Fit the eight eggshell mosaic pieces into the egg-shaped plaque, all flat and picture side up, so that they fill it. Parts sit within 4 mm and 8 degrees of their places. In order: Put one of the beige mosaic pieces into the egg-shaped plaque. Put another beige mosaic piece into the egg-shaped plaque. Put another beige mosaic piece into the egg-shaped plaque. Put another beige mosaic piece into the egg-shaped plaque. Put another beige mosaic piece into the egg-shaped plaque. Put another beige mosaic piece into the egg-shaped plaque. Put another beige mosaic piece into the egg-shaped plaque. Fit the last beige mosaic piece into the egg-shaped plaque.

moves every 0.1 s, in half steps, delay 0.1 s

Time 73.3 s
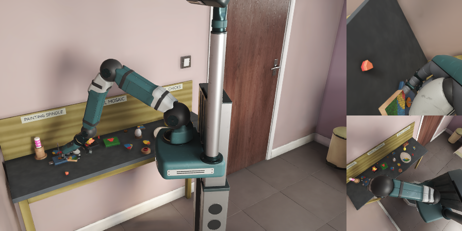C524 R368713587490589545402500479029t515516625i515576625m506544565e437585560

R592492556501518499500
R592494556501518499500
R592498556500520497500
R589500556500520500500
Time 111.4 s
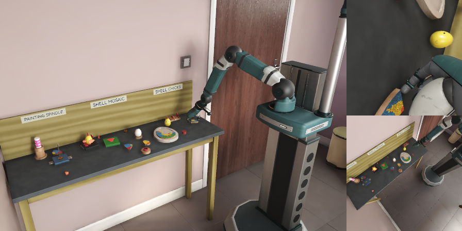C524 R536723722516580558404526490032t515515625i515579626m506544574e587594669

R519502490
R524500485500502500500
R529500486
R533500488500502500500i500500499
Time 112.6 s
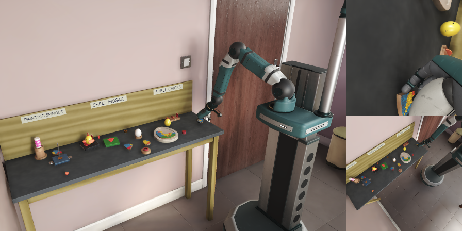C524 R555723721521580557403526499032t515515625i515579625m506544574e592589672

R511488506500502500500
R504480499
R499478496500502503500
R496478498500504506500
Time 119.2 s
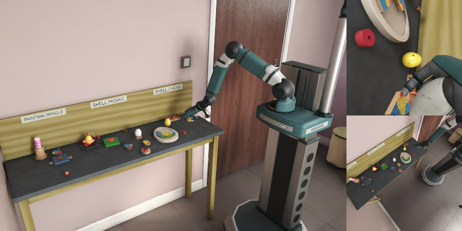C524 R527714705500584554400500500023t515520625i515571626m507544565e584586660

R420500422497482500500
R421498423499482501500
R427500429497484500500
R438500438497486500500
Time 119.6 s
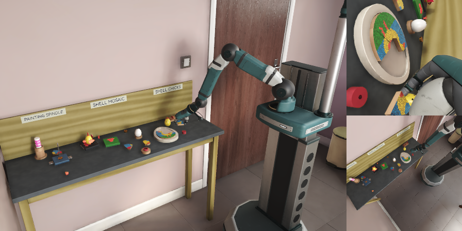C524 R510713689493585552401500486023t515520625i515571626m507544565e578588651

R452500452499490501500
R467502465499494501500
R478506477499496501500
R486512486
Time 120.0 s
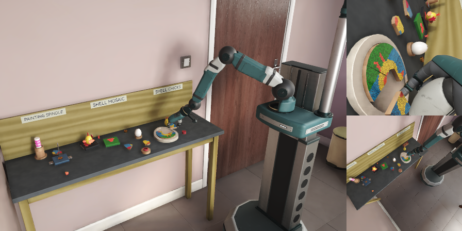C524 R500713678489586550402500478023t515520625i515571626m507544565e574590645

R492516491500498500500
R496514496
hold
R500502500
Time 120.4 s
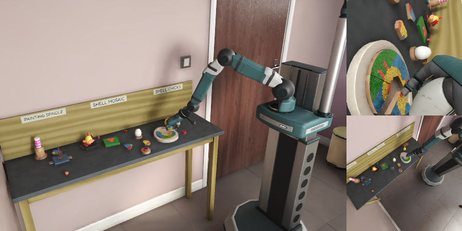C524 R498716676488586550403500477023t515520625i515571626m507544565e572593645

hold
hold
R503498497493506498500
R503498494486512497500
R502506496490510498500
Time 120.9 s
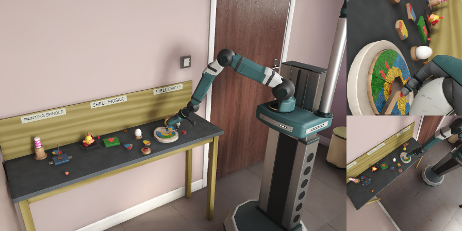C524 R498717676490587548402500479023t515520625i515571626m507544565e572593645

R500514500
hold
R500502500500500500500
R503500497
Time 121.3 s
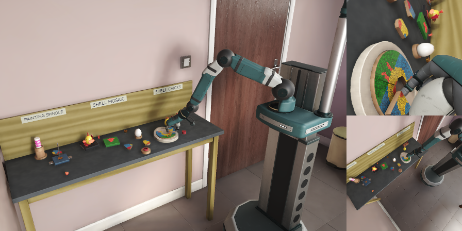C524 R498719675492589544401500483023t515520625i515571626m507544565e572594645

R502500496
R500500497
hold
R500502500
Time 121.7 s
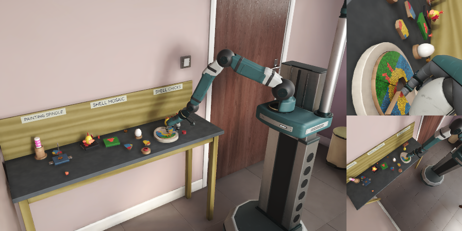C524 R498719675492589544402500483023t515520625i515571626m507544565e572594645

hold
hold
hold
R501500501
R500500503
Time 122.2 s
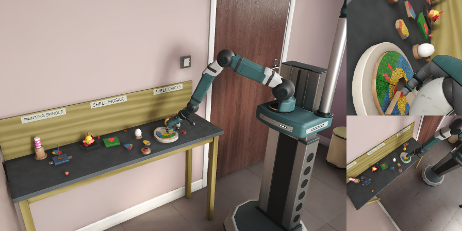C524 R498719675492589544402500483023t515520625i515571626m507544565e572594645

hold
hold
hold
Rt501504499i500496499
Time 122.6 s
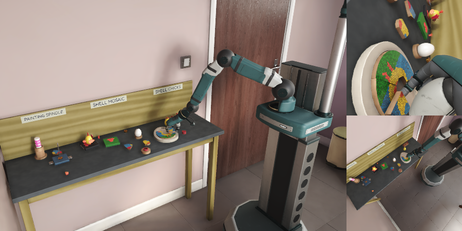C524 R498719675492589544402500483023t515520625i515571626m507544565e572594645

Rt500499500i500499500
Rt500498500i500502500
Rt500498500i501503500
Ri500502500
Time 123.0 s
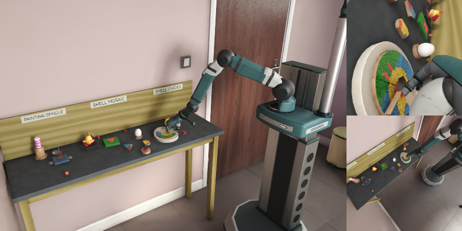C524 R498719675492589544402500483025t516518625i515572626m507544565e572594645

Ri500501500
Rt500502500m500499504
Rm500500506
Rm500500506
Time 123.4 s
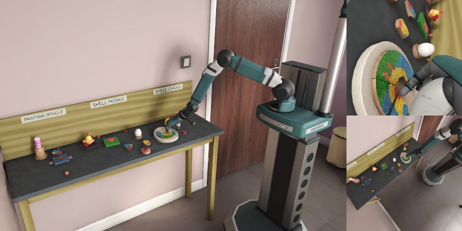C524 R498719675492589544402500483027t516518625i515574626m507544566e572594645

Ri500499499m500500505
hold
R500494500t500497500i500504500
R500482500m500500501
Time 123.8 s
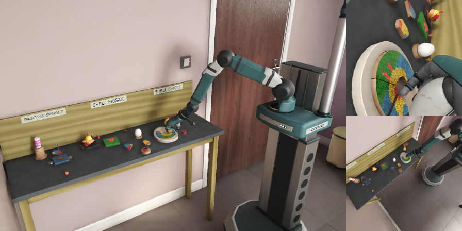C524 R498719675492589544402500483024t516519625i516573625m507543573e572594645

R502474496
R502476490
R502484484500498500500
R502488479501496499500
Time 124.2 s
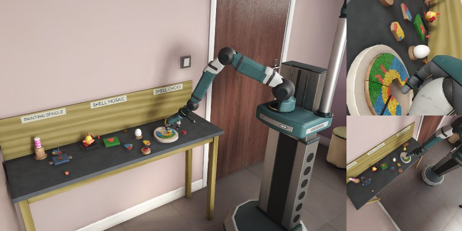C524 R499714674492589544402500482029t516517625i515578626m507543574e573590644

R504490466501492499500
R508490448503490500500
R509490428503486500500
R512492411503482500500
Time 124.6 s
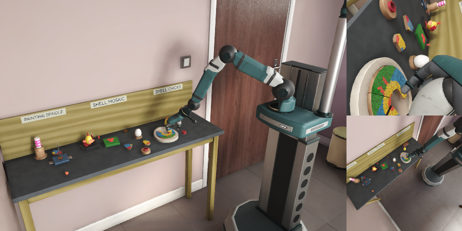C524 R500712667490589545403500477029t516517625i515578626m507543574e574587640

R513494404504480502500
R513498401504478502500
R512500403503478500500
R512502408503480500500
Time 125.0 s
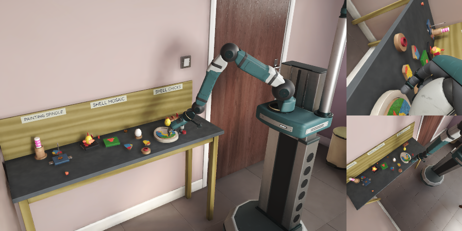C524 R503711647482587545407500463029t516517625i515578626m507543574e574583631

R510500424501484501500
R507500444501488501500
R504500463500492500500
R502500482500496500500
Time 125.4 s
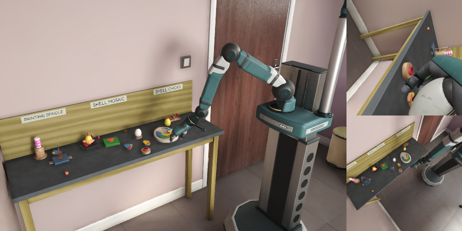C524 R505711631476586544413500451029t516517625i515578626m507543574e574581623

hold
hold
hold
B500500498
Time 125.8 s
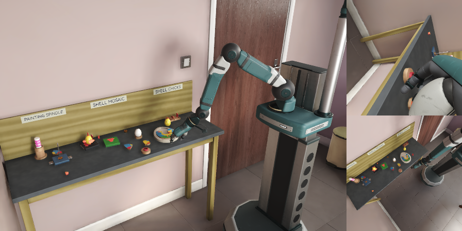C524 R505711629475586544413500450029t516517625i515578626m507543574e574581622

B500500491
B500500481
B500500471
R500500503 B500500462
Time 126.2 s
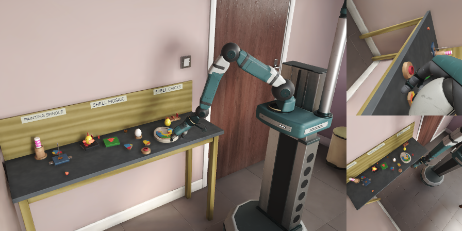C524 R506711635477586544412500453029t516517625i515578626m507543574e574581624

B500500454
B500500447
B500500440
R499500501 B500500433
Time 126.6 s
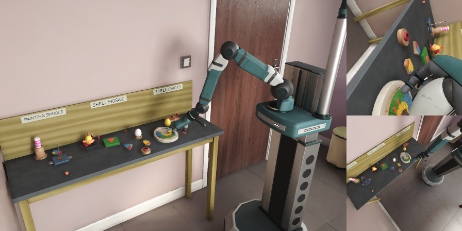C524 R509711657483586547406500467029t516517625i515578626m507543574e574581635

R500500503 B500500427
B500500424
B500500422
B500500420
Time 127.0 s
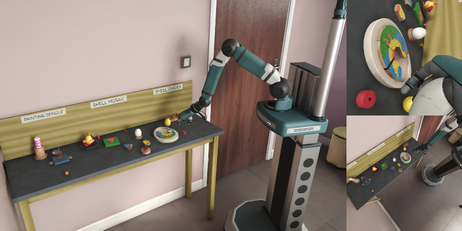C524 R519711689494586550401500488029t516517625i515578626m507543574e578581653

B500500419
B500500420
B500500422
B500500424
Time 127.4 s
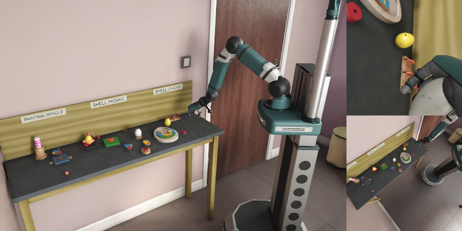C524 R539711721507586550401500513029t516517625i515578626m507543574e587581671

B500500428
B500500435
B500500441
B500500448
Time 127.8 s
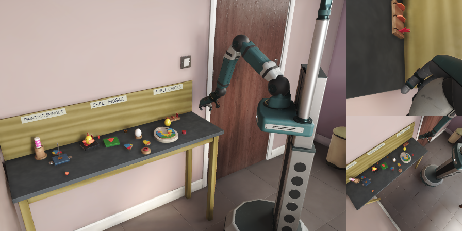C524 R561711743517586547406500533029t516517625i515578626m507543574e599581685

R500500500 B500500456
B500500465
R499500499 B500500474
B500500483
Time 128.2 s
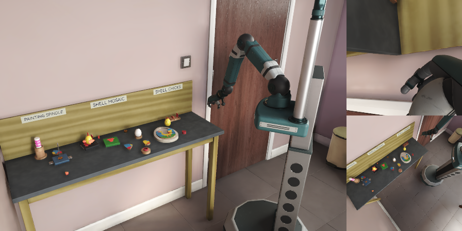C524 R577711754523586545410500545029t516517625i515578626m507543574e608581692

R499500499
hold
hold
hold
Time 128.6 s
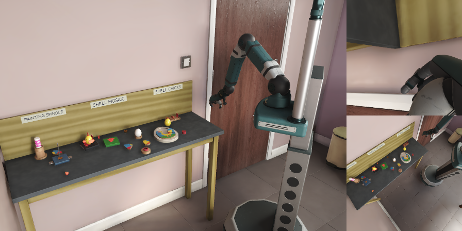C524 R579711756523586544411500546029t516517625i515578626m507543574e609581694

hold
R481500483500494500500
R460500464501488499500
R440500446504480499500
R426500435504476499500
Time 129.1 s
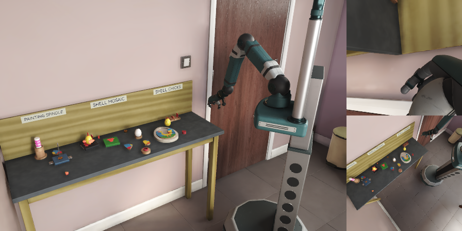C524 R575711752522586546409500542029t516517625i515578626m507543574e607581692

R421500429503474497500
R420502428501474499500
R417502427503474500500
R417500427503474500500
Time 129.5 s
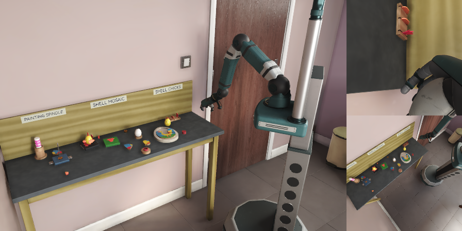C524 R559711737514585552403501525029t516517625i515578626m507543574e598580685

R418500426503474500500
R420500428503474500500
R418500426503474500500
R418500426504474502500
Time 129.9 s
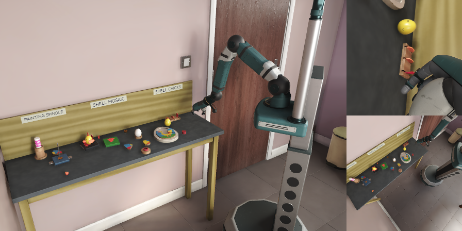C524 R542711722504583556400501506029t516517625i515578626m507543574e589581677

R418502426504474502500
R420502428503476500500
R418504429503476500500
R421506429504478502500
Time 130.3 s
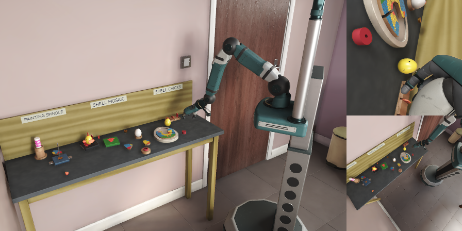C524 R525711707493581558401501487029t516517625i515578626m507543574e582583668

R425508430504478502500
R427510432503480500500
R429512435501482501500
R435510441503484503500
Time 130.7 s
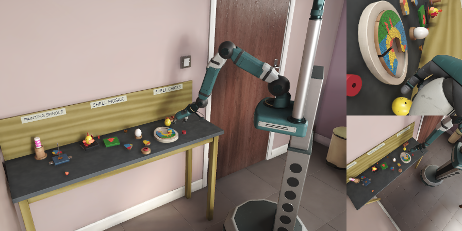C524 R508713692484580558404502471029t516517625i515578626m507543574e575587660

R449510452501486501500
R463506464501490501500
R481502480
hold
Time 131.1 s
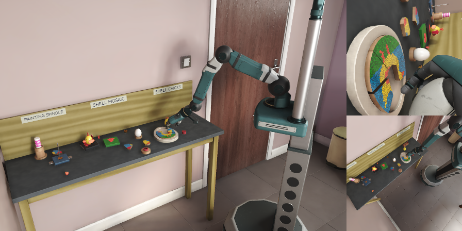C524 R497715682477578558408501462029t516517625i515578626m507543574e570591654

hold
hold
R500506497493504498500t500499500
R502510496487508495500
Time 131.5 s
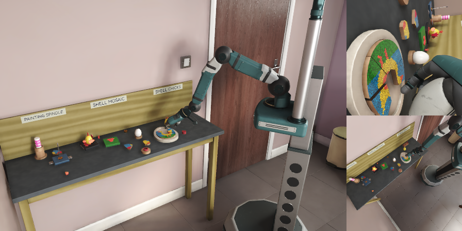C524 R496715681477579557408501461029t516516625i515578626m507543574e570591654

R502514496490508496500
R500516497493504498500
R500520500497502500500
R500520500
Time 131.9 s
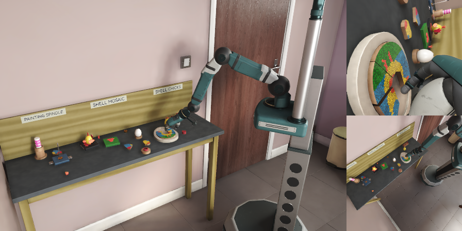C524 R497718680481583553406501466030t515516625i515578626m507543574e569593654

R500512500
hold
hold
R500500500t500505500i500494500
hold
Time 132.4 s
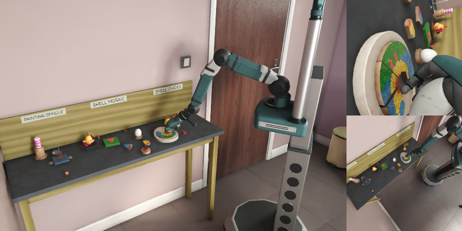C524 R497721680481583553406500466030t515516625i515578626m507543574e568595654

Rt500505500i500494500
Rt500505500i500494500
Rt499500500i500498500
Rt500504499i500495499m500500499
Rt500506499i500492498m500500497
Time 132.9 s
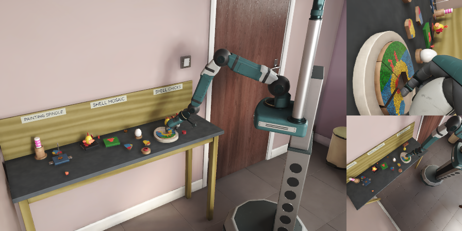C524 R496721680481583553406500466022t515520625i515572626m507543574e568595654

hold
Rt500508499i501492499m500500497
Rm500500497
Rm500500497
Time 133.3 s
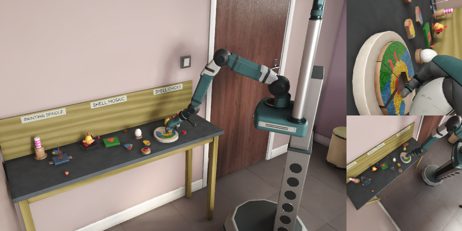C524 R496721680481583553406500466021t515521625i515570626m507543571e568595654

Ri501492498m500500497
hold
R501500501m500500497
hold
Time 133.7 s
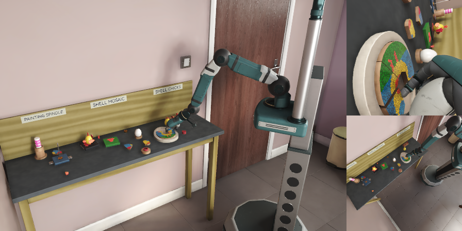C524 R496721680481583553406500466021t515521625i515571626m507543567e568595654

hold
R500500503m500501499
hold
hold
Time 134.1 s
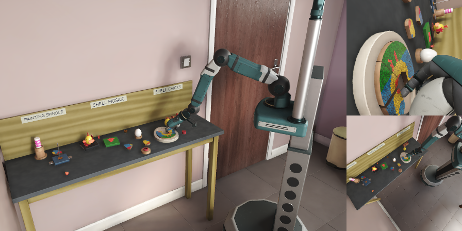C524 R497721680481583553406500466021t515521625i515571625m507544565e568595654

R500490500
R500478500
R501476499
R500480500
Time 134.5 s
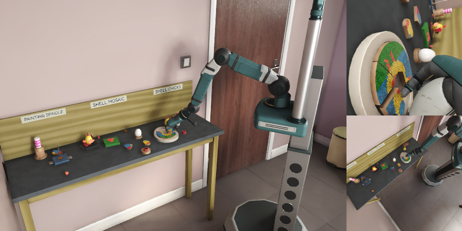C524 R497718680481583553406500466021t515521625i515570625m507544564e569593654

R500488500
hold
hold
hold
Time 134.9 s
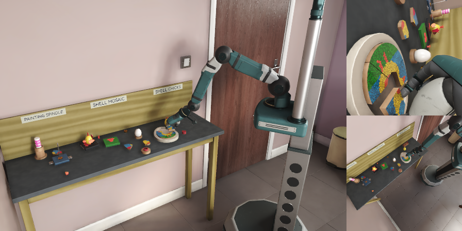C524 R497716680481583553406500466021t515521625i515570625m507544564e570591654

R501494499
R502490496
R502492496497500500500
R502502496
R500508497
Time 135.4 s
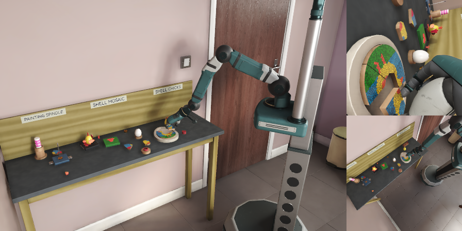C524 R497714679481583552406500466021t515521625i515570625m507544564e571590653

R501510499
R500508500
hold
hold
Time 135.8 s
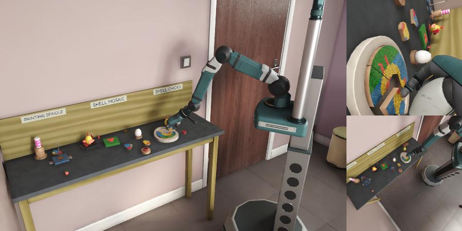C524 R497716679482583552406500466021t515521625i515570625m507544564e570591653

hold
R501502501500500500500
R503506503
R501510501
R500512500
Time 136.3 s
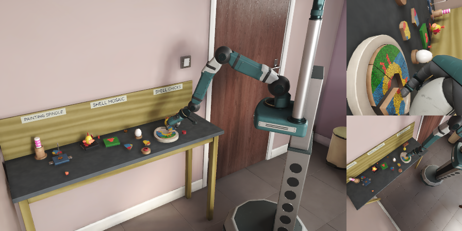C524 R497717679482583552406500466021t515521625i515570625m507544564e570591653

R500512500
R500508500
R501504499
R503502497
